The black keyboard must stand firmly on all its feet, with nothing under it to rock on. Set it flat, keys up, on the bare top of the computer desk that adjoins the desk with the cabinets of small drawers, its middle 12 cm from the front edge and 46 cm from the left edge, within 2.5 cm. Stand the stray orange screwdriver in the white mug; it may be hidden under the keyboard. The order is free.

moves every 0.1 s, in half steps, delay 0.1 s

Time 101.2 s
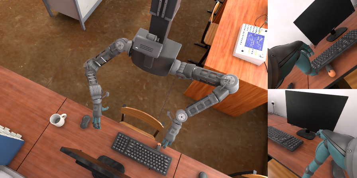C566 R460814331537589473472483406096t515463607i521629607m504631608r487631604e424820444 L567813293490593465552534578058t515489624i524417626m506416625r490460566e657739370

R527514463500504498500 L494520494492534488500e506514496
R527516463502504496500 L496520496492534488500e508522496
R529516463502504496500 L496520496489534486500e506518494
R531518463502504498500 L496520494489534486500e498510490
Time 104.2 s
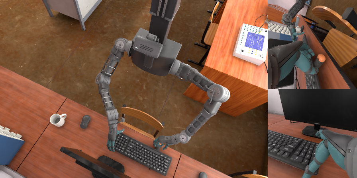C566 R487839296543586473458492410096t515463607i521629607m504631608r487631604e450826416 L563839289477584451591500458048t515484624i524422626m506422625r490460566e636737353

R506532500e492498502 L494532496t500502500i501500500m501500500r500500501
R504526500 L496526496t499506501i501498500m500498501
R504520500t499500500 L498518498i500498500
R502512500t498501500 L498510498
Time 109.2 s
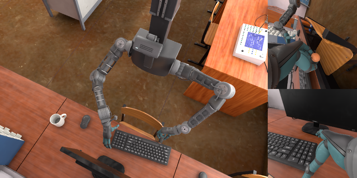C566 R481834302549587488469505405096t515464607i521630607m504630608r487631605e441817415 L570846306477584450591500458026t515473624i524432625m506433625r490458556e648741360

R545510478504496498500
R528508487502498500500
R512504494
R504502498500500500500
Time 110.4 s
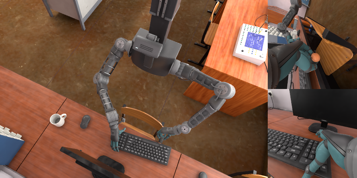C566 R492842299547587482471496404096t515464607i521630607m504630608r487631605e447821414 L570846306477584450591500458026t515473624i524432625m506432625r490457556e648740360

R502524504
R502518502
R500512500
hold
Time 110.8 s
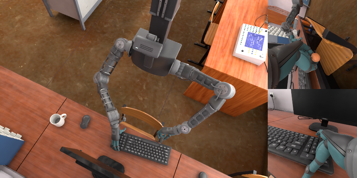C566 R492847300546586479471492405096t515464606i521630607m504630608r487632604e446824417 L570846306477584450591500458026t515473624i524432625m506432625r490457556e648741360

hold
hold
R498500490506500498500
R495500484510498498500t499500500m499499501
R495498486r500498501
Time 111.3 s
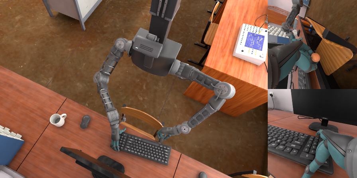C566 R492847299546586480471494405096t516464606i521630607m505631608r488632604e446824417 L570846306477584450591500458026t515473624i524432625m506432625r490457556e648741360

hold
Rt499500499
hold
Rt499500500i500494506
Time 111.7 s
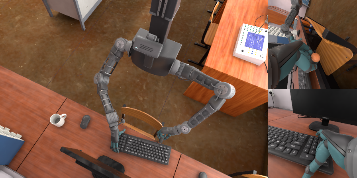C566 R492847297547587483472496404096t515463605i521630607m504631608r488631604e447822415 L570846306477584450591500458026t515473624i524432625m506432625r490457556e648741360

R500504500i500488510r500499501
Rt500501501i500487510
R500504500t500505504i500499499m500497501
R500506500500500500500i499500498
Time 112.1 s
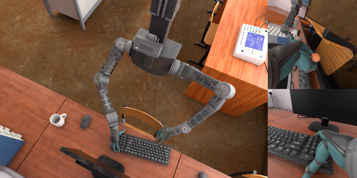C566 R492846297547587482472496404096t516463606i522623614m504631608r488631604e447822415 L570846306477584450591500458026t515473624i524432625m506432625r490457556e648740360

hold
Ri499499500
Rt499503502i500498501
R496502502
R490502506500502500500
R478502511500504500500i499497502m499497502r499498501
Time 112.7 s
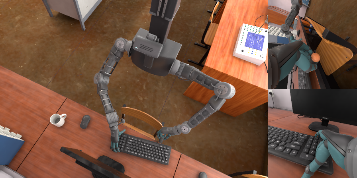C566 R491847297547587482472495404096t516465607i522624611m504630608r488631604e447822415 L570846306477584450591500458026t515473624i524432625m506432625r490457556e648741360

R467502517500504500500
R457502524500506500500i499497502
R451504526500506500500t499504503i499500500m500498501e475510533
R451504528500506500500t500505503i499500500
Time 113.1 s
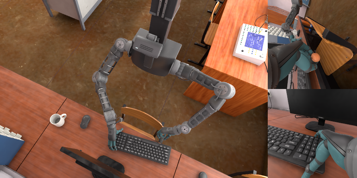C566 R485847300546587480469495405096t516467609i522622613m503628610r487630605e443823419 L570846306477584450591500458026t515473624i524432625m506432625r490457556e648741360

R451504526500506500500t500505504i499499501m500497502
R451502526500506500500t500504503
R451502526500506500500t500504503i499497502
R453502526500506500500t500503502m500498501
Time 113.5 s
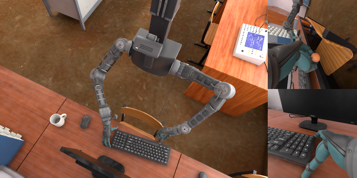C566 R474847306545587478465494407096t516472613i522622613m504626611r487630605e437824426 L570846306477584450591500458026t515473624i524432625m506432625r490457556e648741360

R453500526498506500500t500504502i500497501m500498501
R453500526498506500500t500495498i500499502m500497503r500496504
R453500524500506500500t499498500m500493507r500489509e481502533
R457502522500506500500i500499502m500497504r500489509e485504529
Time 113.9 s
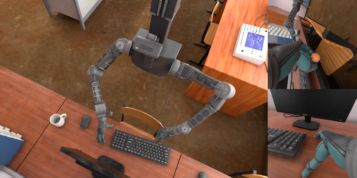C566 R464847311544586475460493408096t516475615i521619615m504623613r487629606e432824434 L570846306477584450591500458026t515473624i524432625m506432625r490457556e648741360

R465502519t500502501i500497502m500496503r500496504
R476500513500502500500t500502501m500497502r500496503
R488500504500502500500t500503502
Rt500503502r500497502
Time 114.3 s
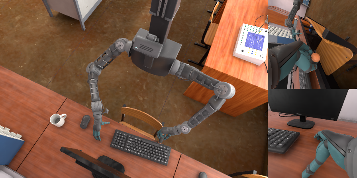C566 R456847315543586473458493410096t515474615i521617617m504618618r488620614e429824439 L570846306477584450591500458026t515473624i524432625m506432625r490457556e648741360

R502502500t500510504i500493503m500496501
R500500500t501519507i500488505m500493502
R504496500500500500500t500513504i500492503m500496501
R510490498498500502500t499508503i500498501
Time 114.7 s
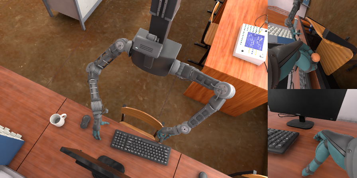C566 R456847315543586473457493410096t516481619i521610620m504613620r488618615e429824439 L570846306477584450591500458026t515473624i524432625m506432625r490457556e648741360

R526476493496498504500t499489496i500509497m500505499
R544458490492496504500t499486495i500509496
R560448486490496506500t500490496
R575450483490496506500
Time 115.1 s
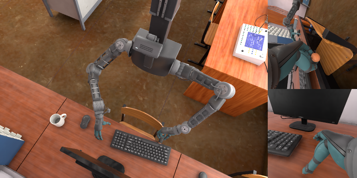C566 R461842314541586471459489410096t516480618i521614619m504615620r488617615e429823437 L570846306477584450591500458026t515473624i524432625m506432625r490457556e648741360

R587456477490496506500i500501500
R593466475492496506500
R597480474492496506500e546510452
R599490472492496506500e554514454
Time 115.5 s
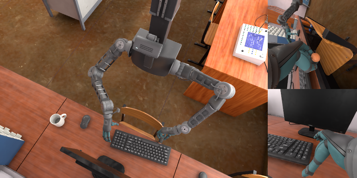C566 R479833309538586467462482409096t515477617i521616618m504616620r488617615e435823428 L570846306477584450591500458026t515473624i524432625m506432625r490457556e648741360

R601498472492496506500e556512454
R599498472490496506500e554506456
R599498472492496506500e544490454
R599498472492496506500e530464447
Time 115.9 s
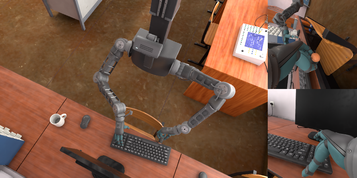C566 R500831303535586463466474410096t515477617i521616618m504616620r488617616e447826418 L570846306477584450591500458026t515473624i524432625m506432625r490457556e648741360

R599500472492496504500e526452445
R597502472492496504500e528442443
R597508470494496504500e534428439
R595514469494498504500e544422438
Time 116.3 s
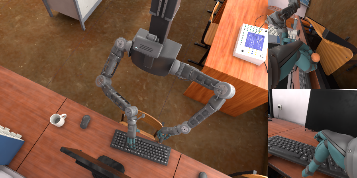C566 R521831297532585459469468410096t515477617i521616618m504616620r488617616e453816406 L570846306477584450591500458026t515473624i524432625m506432625r490457556e648741360

R585522469496498504500e554436448
R573528473498498502500e559456460
R555526478e551474474
R533518485e537486485
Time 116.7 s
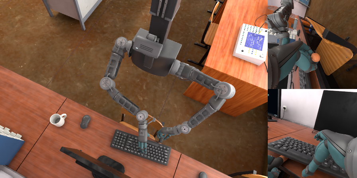C566 R540836290530585457472465411096t515477617i521616618m504616620r488617616e464803395 L570846306477584450591500458026t515473624i524432625m506432625r490457556e648741360

R516510493e520494493
R506504498498500500500
hold
hold
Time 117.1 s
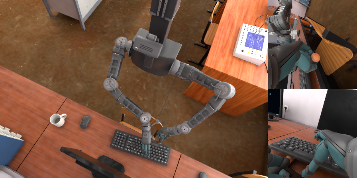C566 R545838288530585456472464411096t515477617i521616618m504616620r488617616e470801393 L570846306477584450591500458026t515473624i524432625m506432625r490457556e648741360

hold
R498504498
R498508494
R498514488
R495516482 L500498502
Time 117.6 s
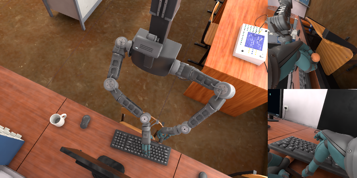C566 R545839287531584456472464411096t515477617i521616618m504616620r488617616e470801393 L570846306477584450591500458026t515473624i524432625m506432625r490457556e648741360

R493512478 L502498506
R491504478 L504498510
R491500476 L509496520
R487500476 L513494528
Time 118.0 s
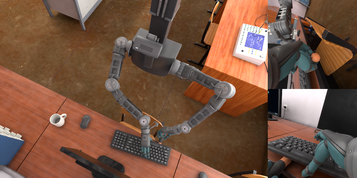C566 R543841283531584456472464411096t516477617i521616618m504616620r488617616e473801392 L570846307477584450591500458026t515473624i524432625m506432625r490457556e649740360

R487502476 L515490529
R489500478 L515488531
R493500480 L515486531
R495500486t499501501 L515482529
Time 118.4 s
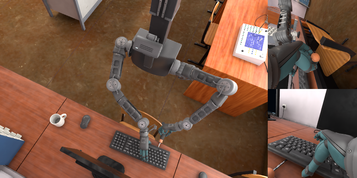C566 R541842278531584456472464411096t516477617i521616618m504616620r488617616e475800391 L573844313477584450591500458026t515473624i524432625m506432625r490457556e652738365

R496500494 L513480530
R498500498 L513480530
L513482530
Rt499501500 L513482526
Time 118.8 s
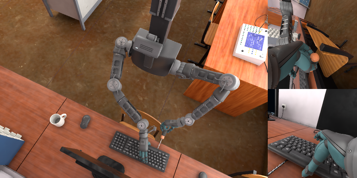C566 R540842276531584456472464411096t515477617i521616618m504616620r488617616e476800391 L576840319477584450591500458026t515473624i524432625m506432625r490457556e655734372

L511486520
R500500500 L506490512
hold
hold
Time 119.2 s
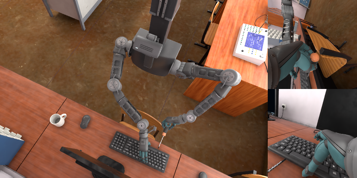C566 R540842276531584456472464411096t515478617i521616618m504616620r488617616e476800391 L579837324477584450591500458026t515473624i524432625m506432625r490457556e656730377

hold
R494492506 L498490496500498502500
R485480515502502500500 L498478492502496504500
R469464527 L493460482506490506500
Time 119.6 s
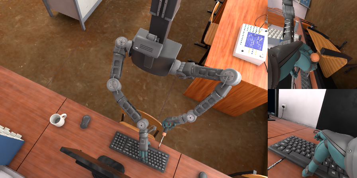C566 R539840277531584456472464411096t515478617i521616618m504616620r488617616e475800391 L578836323477584451591501459026t515473624i524432625m506432625r490457556e656730377

R457450542502504498500e422470513 L489444472508484508500
R442444552502504496500e407452517 L487436466512478512500
R432446561504504496500e403456528 L487436464515474515500
R424454565504506496500e403470540 L485442467517472517500t502468487
